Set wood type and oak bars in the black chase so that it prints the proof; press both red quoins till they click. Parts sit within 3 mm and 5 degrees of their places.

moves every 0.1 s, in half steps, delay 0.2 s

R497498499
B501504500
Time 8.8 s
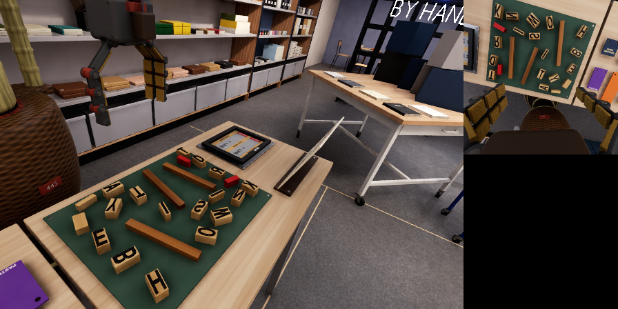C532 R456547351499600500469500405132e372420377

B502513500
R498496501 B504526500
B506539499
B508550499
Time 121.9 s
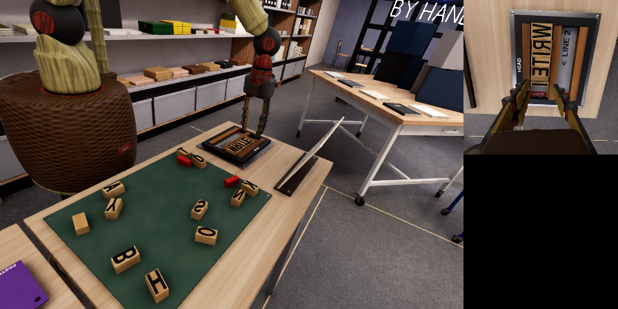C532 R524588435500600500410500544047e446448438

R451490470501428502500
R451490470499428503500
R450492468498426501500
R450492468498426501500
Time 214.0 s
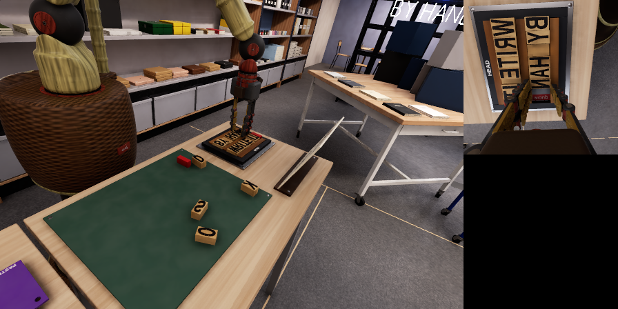C532 R515594444499600500418500557041e444447442

R497496499500500500500
hold
hold
hold
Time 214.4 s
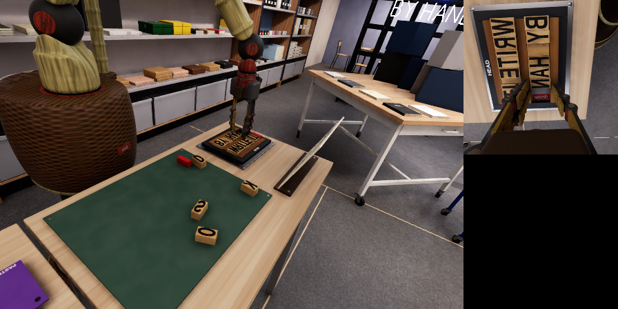C532 R515594444500600500418500557047e443447442

hold
hold
R496480498
R493462493500500500504
R476452461500502500500
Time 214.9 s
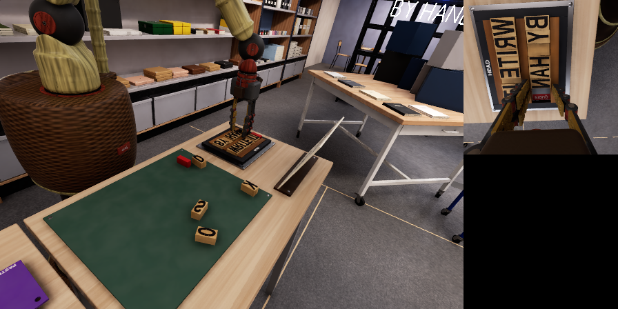C532 R515594444500600500418500557047e444447442

R452454424500506500500
R438466399500508500500
R437480393500508500500
R435492394499506503500
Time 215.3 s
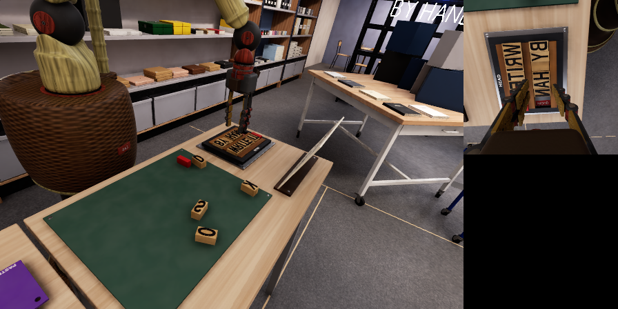C532 R508585434500600500419500559050e437441438

R435498394499506503500
R435502394498508501500
R436506396498508501500
R447510413498506501500
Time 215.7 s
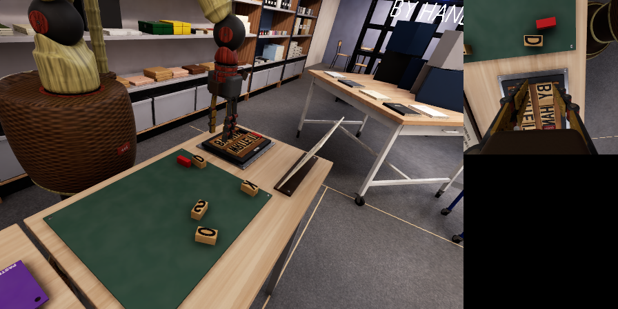C532 R495584412500600501422500563051e428436429

R462514436
R479512468
R491504489
R497498499
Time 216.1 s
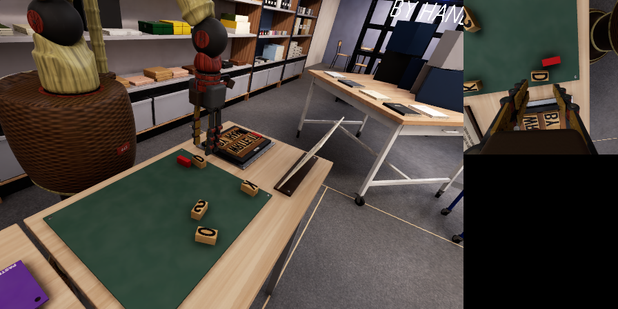C532 R486587396500600501425499566051e424436420

hold
R498500501
R499514498500502500500
R499528498
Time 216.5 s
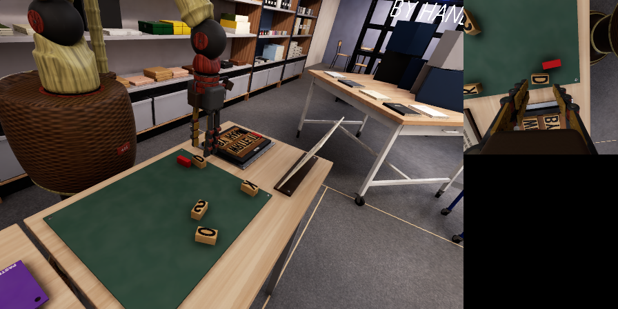C532 R485587395500600500425500566051e424436420

R497530499
R497522499
R497514499499500498500
R497506499
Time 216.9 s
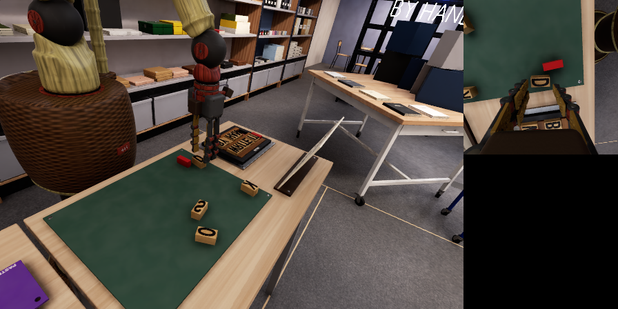C532 R485593395499600500425499566051e427439419

hold
R497498499
R497498499500500500487
hold
hold
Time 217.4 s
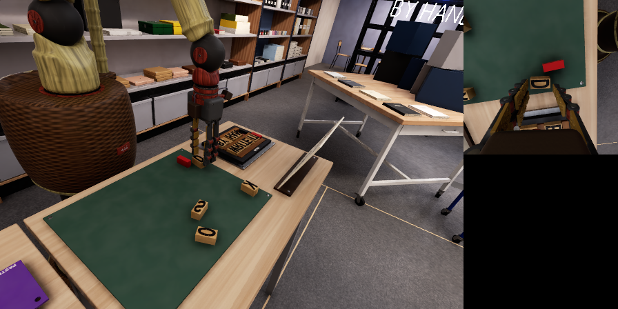C532 R485594395500600500425500566051e428440418

hold
hold
hold
hold
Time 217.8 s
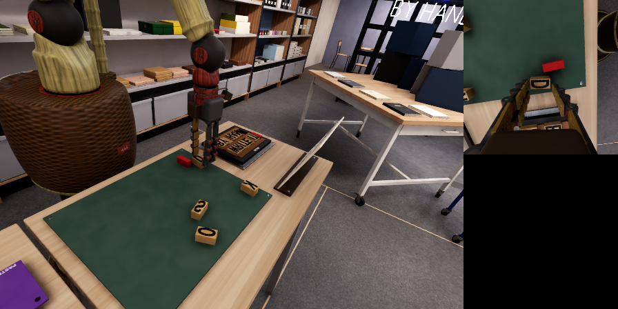C532 R485595395500600500425500566045e428440418

hold
R499496498500500500496
hold
hold
hold
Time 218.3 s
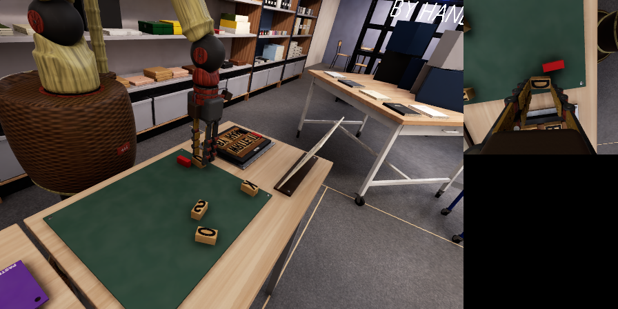C532 R485594395500600500425500566041e428440418

R497482499
R501466504
R511450524
R526450550502498503500
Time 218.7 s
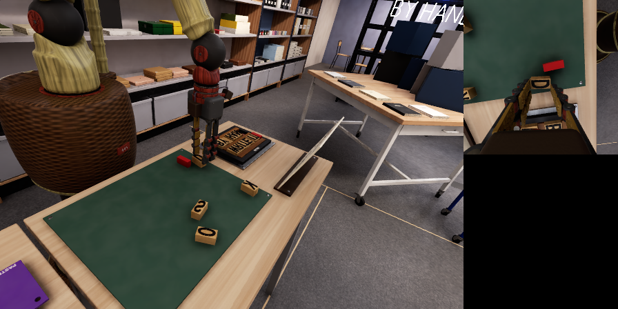C532 R486592395500600500425500566041e428440418

R545460576503494505500
R556476592506494506500
R561488599506494506500
R560494602505494504500
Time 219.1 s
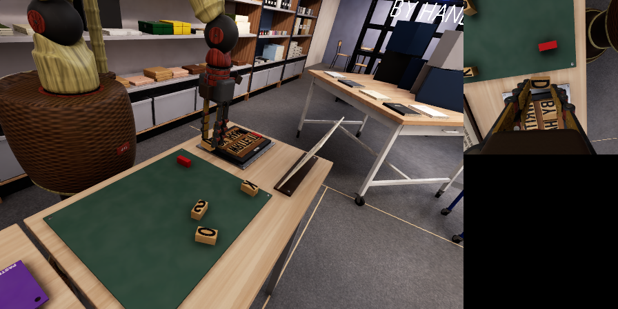C532 R492584407497600500424498564041e426436424

R559498600505492504500
R559498600507492503500
R559502600508494504500
R557508597507494503500
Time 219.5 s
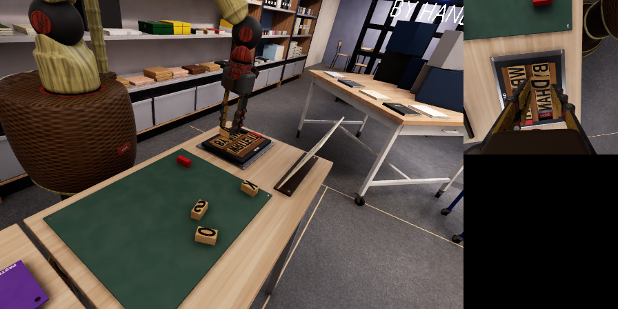C532 R506583428493600503421493561041e435439433

R547516579506496501500
R532518556506498501500
R516512528
hold
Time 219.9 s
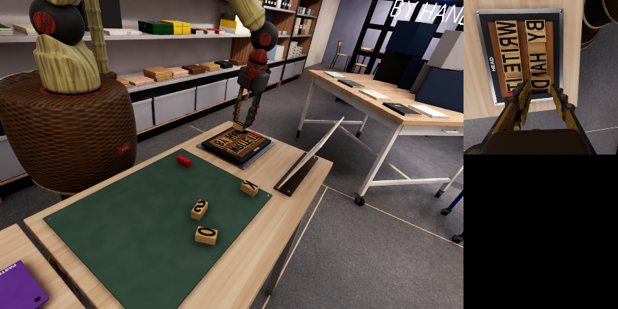C532 R517586446490599506419489558041e444446441

hold
hold
hold
hold
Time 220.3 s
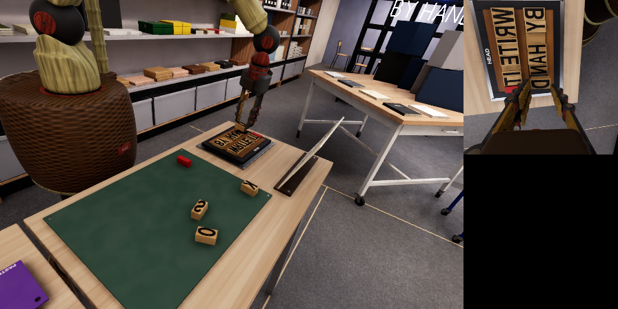C532 R519587449490599507419488557041e447448442

R500498500
R501498497
hold
hold
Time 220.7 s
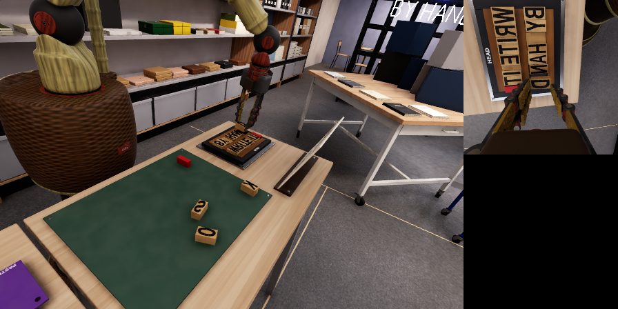C532 R519587449490599507419488557041e447448442

hold
R497498499
R497502499500498500500
R497508499
R496510498
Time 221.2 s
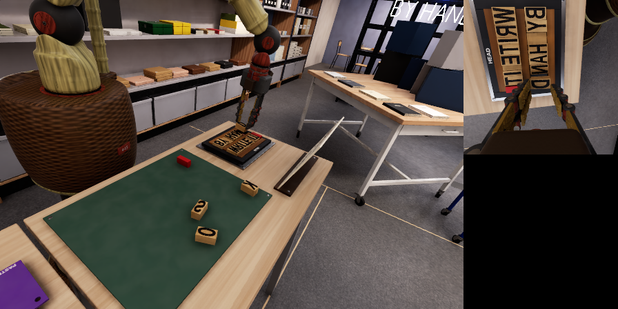C532 R519587448490599507419488557041e447448442

R496508498
R499504498
R501502497
R501502497498500497500
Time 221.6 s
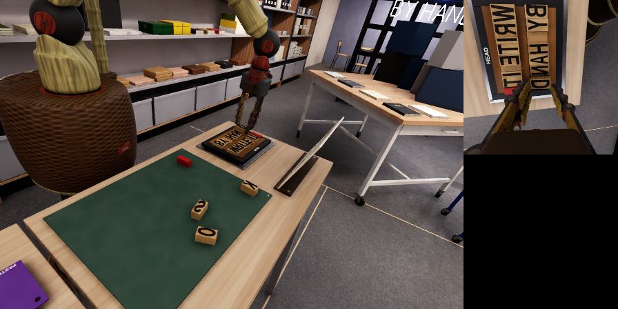C532 R519590448490599507418488556041e448450442

R497502499493500490500
R493504500491500487500
R492504498491500487500
R491506497493500490500
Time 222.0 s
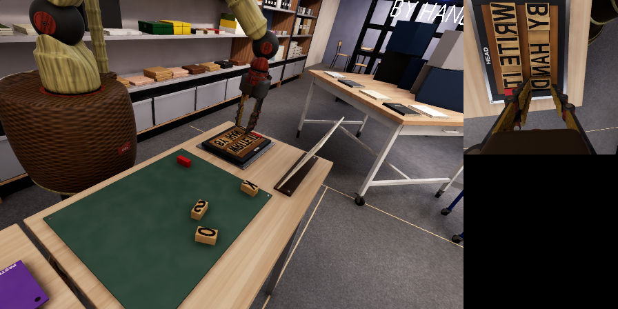C532 R519591448494600504418493557041e447449443

R493506497
R494508499
R497504499
R497500499499500498510
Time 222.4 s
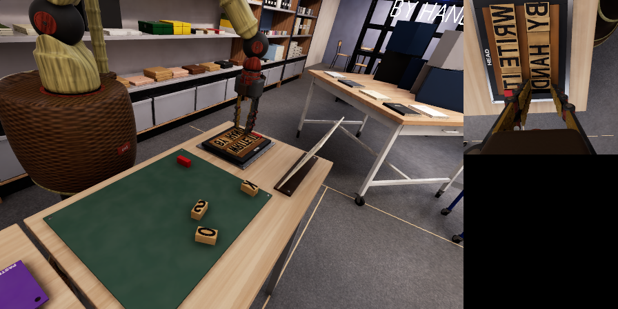C532 R518593448500600500418500557041e445448444

R497496499499500498506
hold
hold
hold
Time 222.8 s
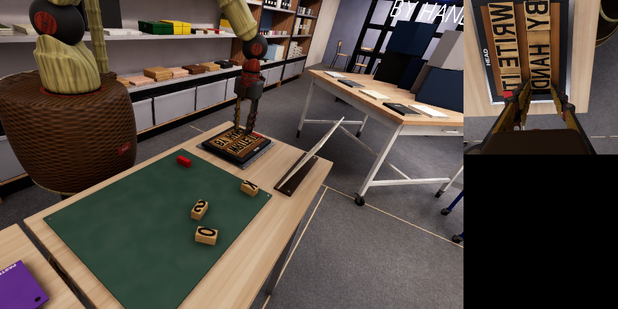C532 R518594448500600500418500557044e445448445

hold
hold
hold
hold
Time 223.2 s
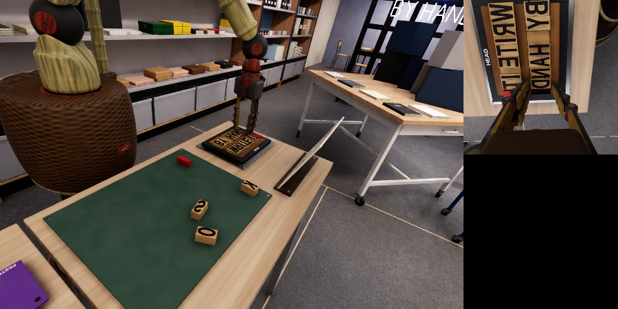C532 R518594448500600500418500557047e445448445

hold
hold
R496496498
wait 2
R497496499
hold
R497494499
R497482499
R495466496500500500504
R475456469
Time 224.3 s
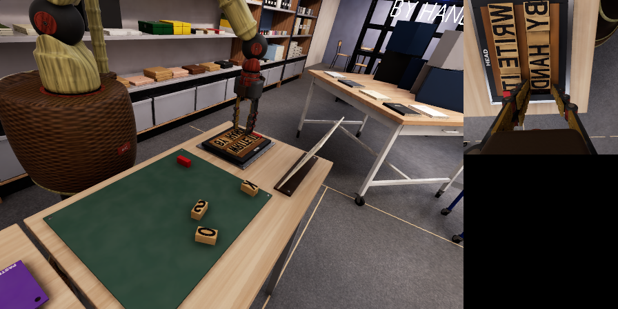C532 R518594448500600500418500557047e445448445

R447458434500498500500
R427466412
R422478403501498502500
R423488402501496502500
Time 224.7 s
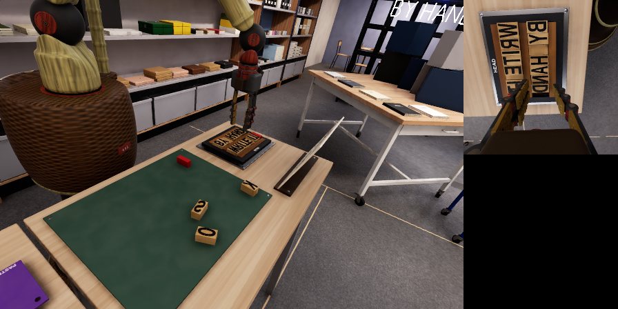C532 R513587442500600499417501556051e438442441

R424494404
R423496405498498501500
R422498403498498501500
R422502403498496501500
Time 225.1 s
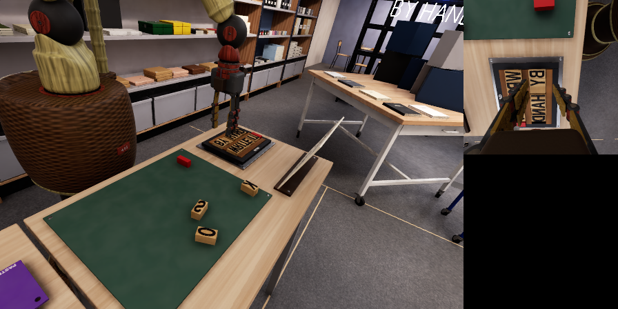C532 R497584422500600501416500555051e428436432

R422506403
R434510419
R449514438497498502500
R471512464
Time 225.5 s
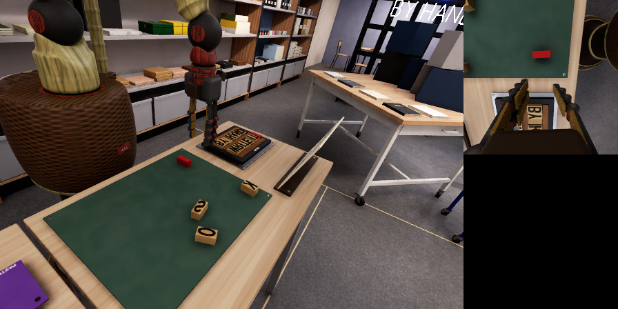C532 R479585400501600501415500553051e418433422

R488504486
hold
hold
R498498501500500500500
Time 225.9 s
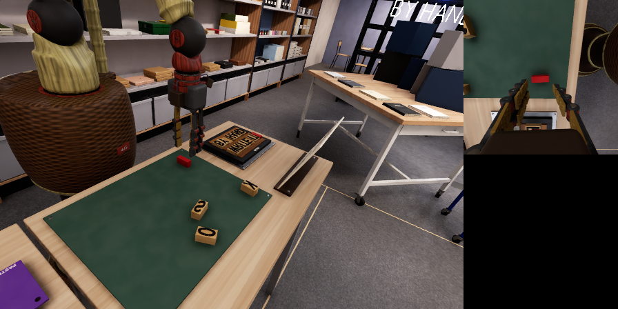C532 R474587394500600500415500552051e417433420

hold
R499510498
R499524498
R497530499
